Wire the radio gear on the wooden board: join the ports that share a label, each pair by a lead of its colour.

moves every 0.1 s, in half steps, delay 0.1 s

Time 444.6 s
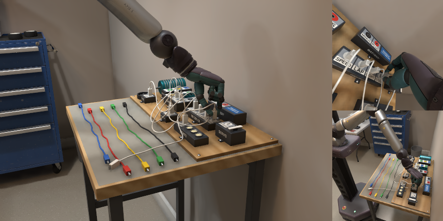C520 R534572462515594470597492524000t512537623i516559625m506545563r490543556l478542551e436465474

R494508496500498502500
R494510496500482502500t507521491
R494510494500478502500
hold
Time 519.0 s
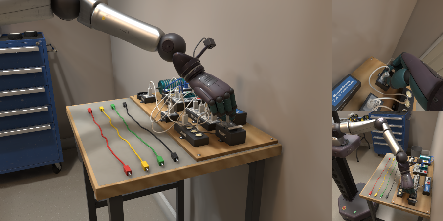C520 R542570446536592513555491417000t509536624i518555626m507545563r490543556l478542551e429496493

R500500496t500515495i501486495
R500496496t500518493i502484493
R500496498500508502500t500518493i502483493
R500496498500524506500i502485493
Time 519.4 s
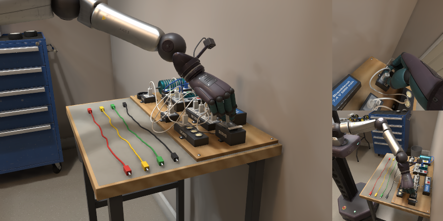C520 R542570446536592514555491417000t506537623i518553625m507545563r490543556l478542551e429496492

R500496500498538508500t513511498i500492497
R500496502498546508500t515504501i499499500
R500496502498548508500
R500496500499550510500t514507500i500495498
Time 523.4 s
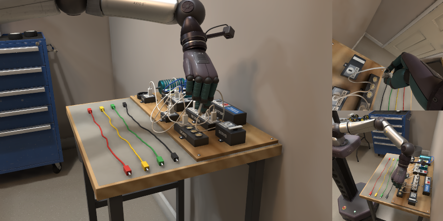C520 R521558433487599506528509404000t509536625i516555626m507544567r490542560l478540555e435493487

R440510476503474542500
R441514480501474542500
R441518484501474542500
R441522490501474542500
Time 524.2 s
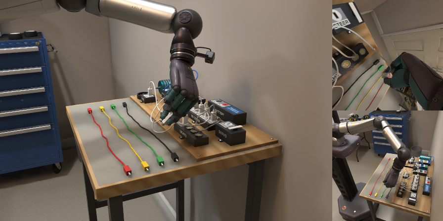C520 R501564429444583495547527416000t509535625i516555626m507544568r490542560l478540555e436490485

R440544502496470538500
R446556505494470536500
R454564507494470534500
R464566506494474530500
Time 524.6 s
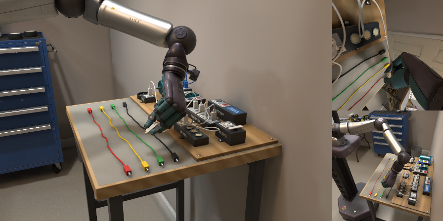C520 R491571429429569483553536423000t509535625i516555626m507544568r490542560l478540555e434494488

R476562505495480522500
R486550505497486514500
R492538502
R496522500
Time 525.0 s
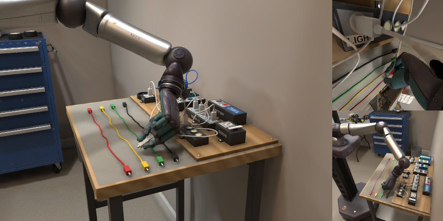C520 R487580430424559473557541428000t509535625i516555626m507544568r490542560l478540555e433501489

hold
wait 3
R498500498
Rt503505499i501496499
Rt501502500i500499500
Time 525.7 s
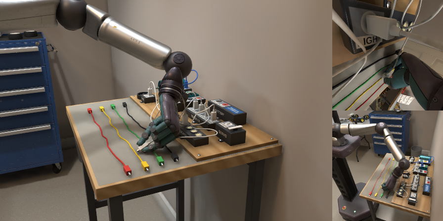C520 R487583430424558472557541429000t509535625i516555626m507544568r490542560l478540555e433503489

R500498498t500499500i500501500
R504494494t500497500i499503500
R505492492t500495499i499505499
R507488488t503492500i499509499m500500502r500500502l500500502
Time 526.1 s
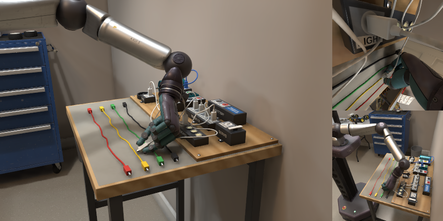C520 R487582430424558472557541429003t509533625i516558626m507544568r490542560l478540555e433503488

R507486488500502498500t504495500i499507499m500499503r500498503e504504496
R505482492496506494500t505498500i500504500m500499504r500498503e500504500
R502480496489512491500t503501500m499499503r500499503l500500502e494506504
R500480498483520483500t502501500m499500502e491514509
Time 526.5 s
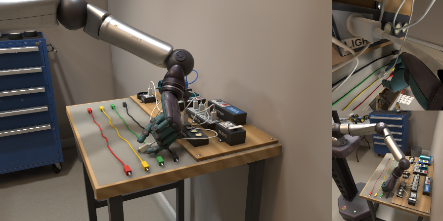C520 R488581428424559473557540428012t513528625i515565625m507543571r490540563l478540557e434503488

R500484498477526479500m500501502r500500502
R500488500473528478500
R502490502471530478500r500500501l501499501
R502492504471530478500
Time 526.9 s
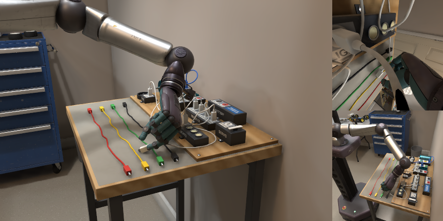C520 R489578428427564475550526417011t515528624i515565625m507544574r490540566l478540558e432506489

R504492504471528480500
R510494505475524484500
R515496509479518489500
R512498507
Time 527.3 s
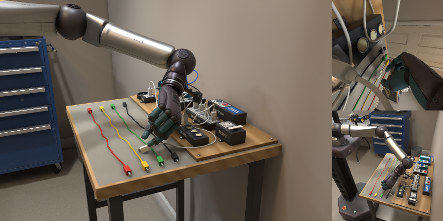C520 R490577429431568476538506408011t515528624i515565625m507544574r490540566l479539559e432511489

hold
hold
hold
hold
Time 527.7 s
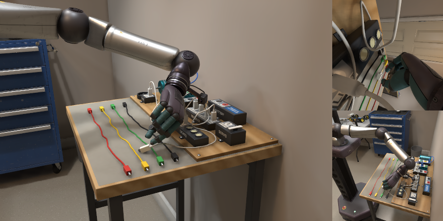C520 R491577430431568475534500406011t515528624i515565625m507544574r490540566l479539559e433513488

Rt500499500i500501500
Rt500491501i500512502m499501511
Rt500476502i502525502m498511533
Rt500466499i506533499m497536546
Rt501470497i505526497m498554536
Rt501482497i506515497m502549516
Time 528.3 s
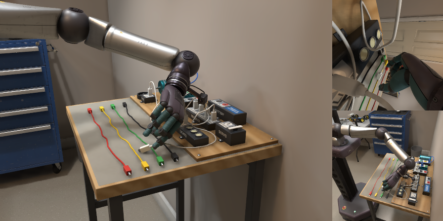C520 R491577430431568475534500406052t514506626i518590627m505556609r490540566l479539559e433513488

Rm503529502
hold
Rt500499500
R496498496502504494500t500511501i500488501m500487500
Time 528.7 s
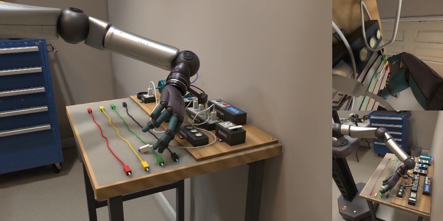C520 R491577430431568475534500406096t515488623i524605624m506605625r490540566l479539559e433513488

R492496495505512486500
R490494493509518475500t500514501i500488500m500487500
R490492493510524467500i500490499m500488500
R490492493510526461500i500489500m500488501e485478519
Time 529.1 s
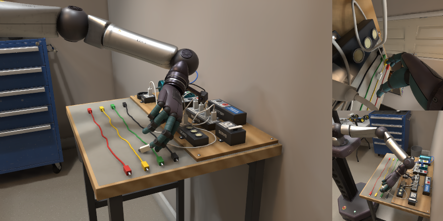C520 R491577430434573480529500404078t515500626i523592626m506592625r490540566l479539559e433511489

R490492493508528459500t500503498i500488500m500488500
R490494493506530460500t500509499i500488500m500488500
R490494495506530460500t500511500i500488500m500488500
R490494495504530460500t500512500i500488500m500488500
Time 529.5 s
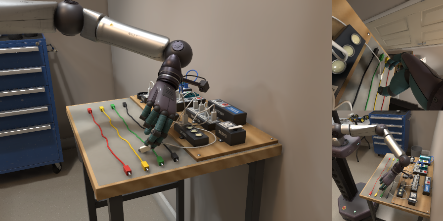C520 R490576430450586492515500401054t515508624i524577625m506577625r490540566l479539559e429507492

R490494495501528458500t500511500i500490500m500495500
R488494493500526462500t500511500i500494500m500494500
R483494491500524466500t500511500i500497500e467498524
R486494493498518474500t500501500i500498500m500498500
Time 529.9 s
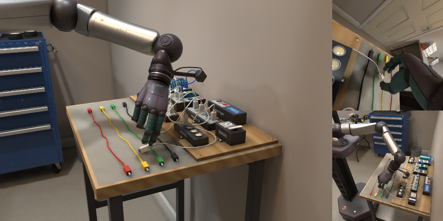C520 R489576430470595500498500400028t515522624i524564626m506566626r490540566l479539559e425504496

R490496495t500504499i500497499m500497499r500501498l500500499
Rt500501500i500499500m500499500r500501500l500500501
Rt500506499i500498499m500497499r500500499l500500499
Rt500505499r500500497l501500497
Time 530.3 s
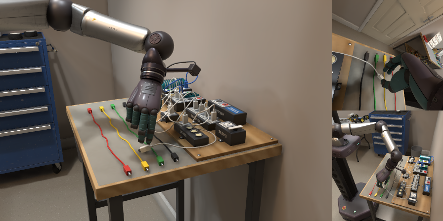C520 R488575429481598501490500400020t516527624i524562625m506562625r490541565l478539559e422505498

Rt500501500i500501500m500501500r500500501l501500500
Rt500503500i499500500m500500499r500500499l501500500
Rt500499501i500502501m500501501r500500502l500500502
R498500498m500502501
R498512498502500498500m500502501
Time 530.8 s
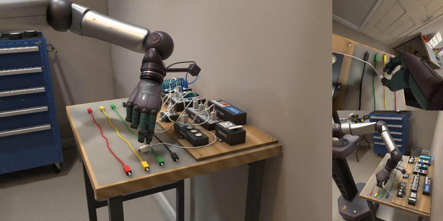C520 R488575429481598501490499400015t516532624i523562625m506561624r490540565l479539558e422505498

R498526496502500496500
R498534496
R498534496
R498526498
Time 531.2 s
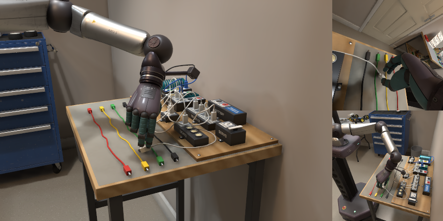C520 R488579429483598502490500400018t515530624i523563625m506563625r490540566l479539559e422507498

R498518498
hold
R500504498
hold
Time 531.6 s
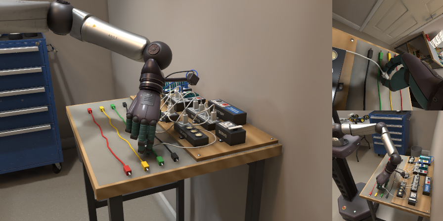C520 R487582429483598502490500400018t515530624i523563625m506563625r490540566l479539559e422508498

Rt500505500i500495500m500495500
hold
Rt499505500i500494500m500494500
Rt499505500i500494500m500494500
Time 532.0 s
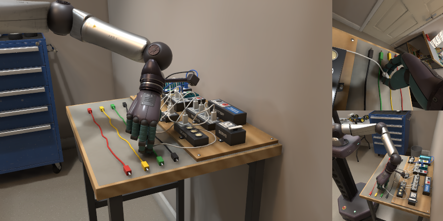C520 R488583429483598502490500400009t516534624i524558626m506559626r490540566l479539559e422508498

Rt499500500i500494500m500494500
Rt501505498i499498498m500498498
Rt502514495i499496497m499496496r500500498l500500498
Rt503523492i498494497m499493496r500500497
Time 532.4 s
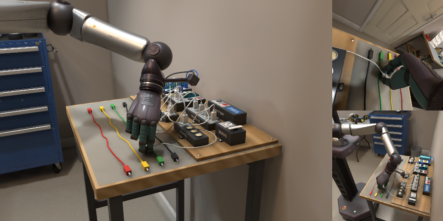C520 R488582429483598502490500400006t515535624i524556625m506556625r490540565l479539559e422508498

Rt502521492i498491497m499492496r500500497l501500497
Rt502519493i498490496m500491496r500500497
Ri498489495r500500497l501501498
Rr500500497l500500498
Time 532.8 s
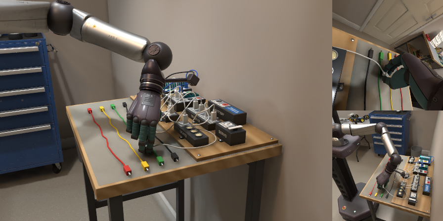C520 R488583429483598502490500400005t515537624i523557625m507557625r490540562l479539556e422508498

Ri498490496r500500497l500500498
hold
Rr500501497l500501498
R500492498t502520492i498489496m498489495l500501498
R500478498i498488496
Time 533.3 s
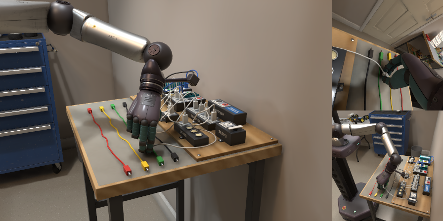C520 R488583429483598502490500400005t515537624i523557625m507557625r490540558l479540553e422508498

R504458498500498494500t502521492r499501499l500501499e489482509
R512438499499494484500l500501499e475478518
R522426503498490472500
R534424504498486462500t502521491m500490495r500502499
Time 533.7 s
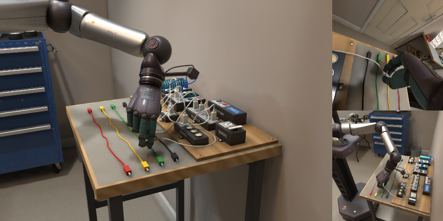C520 R488577429486599502492500400005t515537624i524556626m505556625r490542557l478541551e421505499

R546432505497484458500
R554442505499484456500
R558454504499484456500
R559464506501484456500e479498513
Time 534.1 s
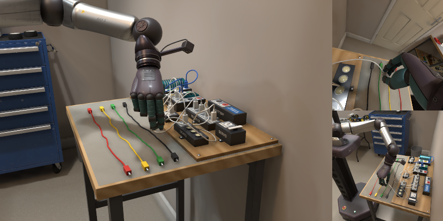C520 R496566430507600500500500400005t515537624i524556626m506556625r490543556l478542551e415501503

R559470508501484456500e481504511
R559474510503484456500e485504509
R559480512503484456500e488502507
R559484512505484456500e492500504
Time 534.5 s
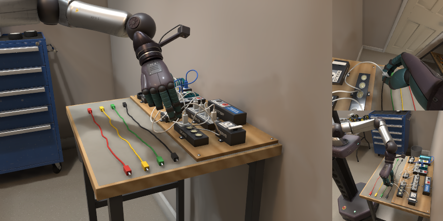C520 R507561431531595503509500400005t515537624i524556626m506556625r490543556l478542551e412500504

R559488516505484456500e496500502
R559490520507482455500e498498502
R560496524507482455500
R560502528509484455500
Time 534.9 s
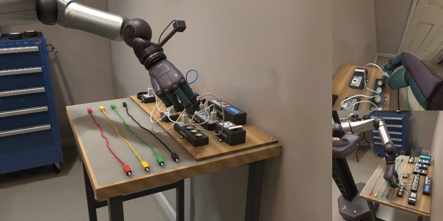C520 R518558435552585509518499402004t515537624i524556626m506556625r490543556l478542551e411500505

R562510530509484455500e516512493
R564520530511486455500
R564530528512486459500
R564538528512486463500
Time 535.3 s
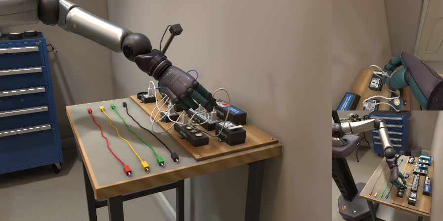C520 R529559440570569519527499404004t515537624i524556626m506556625r490543556l478542551e413502504

R556542527510488471500
R545540521
R531530514
R516516505502498496500
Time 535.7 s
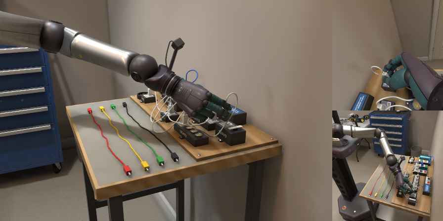C520 R539565445579555527533498406004t515537624i524556626m506556625r490543556l478542551e412523501

hold
R500502500
hold
hold
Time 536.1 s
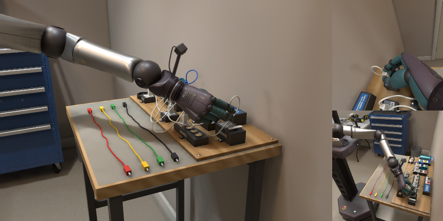C520 R541567446580553528534498406004t515537624i524556626m506556625r490543556l478542551e413526499

hold
R498506496500500496500t502523490i497487495m499488494
R498510496500500492500t503524490
R498512496498500492500
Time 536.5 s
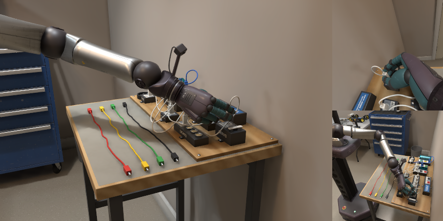C520 R541567446581552528534498406004t515537624i523556626m506556625r490543556l478542551e413526499

R498506498t503525490
hold
hold
hold
hold
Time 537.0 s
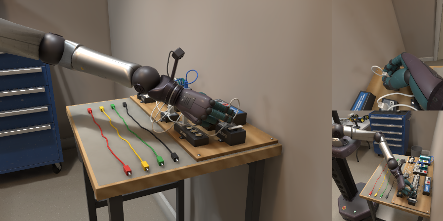C520 R541569446582550527534496406004t515537624i523556626m505556625r490543556l478542551e411531499

Re506480502
Re510470503
Re514464503
R500502496500500498500
R500500494500498496500
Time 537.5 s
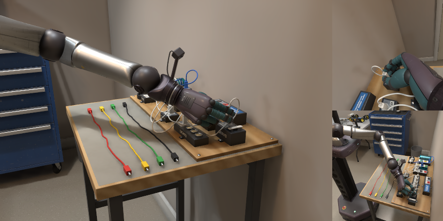C520 R541569446582550527534496406004t515537624i523556626m505556625r490543556l478542551e412528499

R500502496500496496500
R500500496500496498500
hold
hold
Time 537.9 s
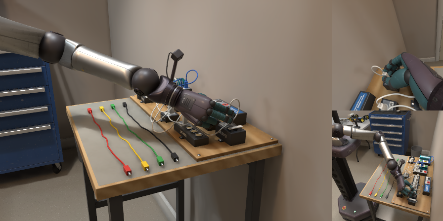C520 R541569446583549528535495406004t515537624i523556626m505556625r490543556l478542551e412530498

hold
Rt503529487i497484493m500486493
Rt504530486i497483493m500485492e508486502
Re510478503
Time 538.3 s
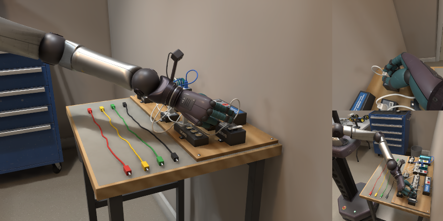C520 R541569446582549529535495407004t515537624i523556626m507556625r490543556l478542551e412530498

Re512470505
Re512474503
R498500498
R498504498500498500500
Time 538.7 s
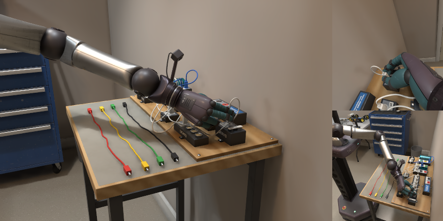C520 R541569446582549529535495407004t516537624i523556626m509556625r490543556l478542551e413527499

R500504496500492500500
R500504496500490500500
R500504496500504500500
R498504500500516500500
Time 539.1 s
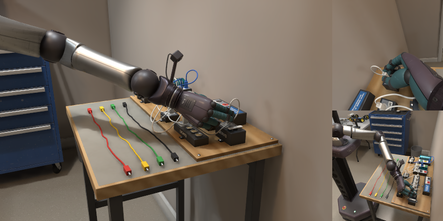C520 R541569446581549531539495408004t516537624i523556626m509556625r490543556l478542551e413529498

R498504500500514500500
R498504500500502500500e496512498
R500504498500494500500e492532493
Re494530492
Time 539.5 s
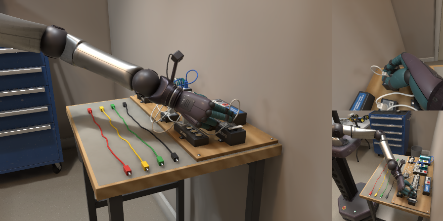C520 R541570446583549527534495406004t516537624i523556626m509555625r490543556l478542551e414525499

hold
hold
hold
Rt503536482i496481491m496483491
R498504498t504539479i496479490m496481490
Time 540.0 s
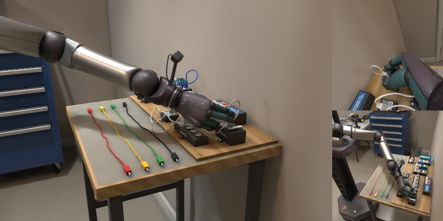C520 R541570446583549528535494407004t516537624i523556626m509555625r490543556l478542551e413529498

R498506498t504540478m497480489
Ri495478490
R498510500500504502500
R498512502500510502500
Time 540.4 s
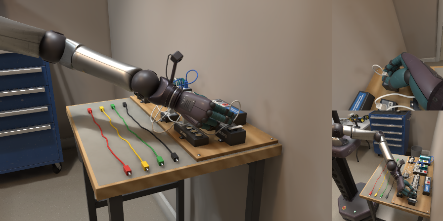C520 R541570445583548528535494407003t516538624i522557626m505555625r490543556l478542551e413529498

R498512500500504502500i497476488m499480488
R500512500500496502500
R498512500500492502500
hold
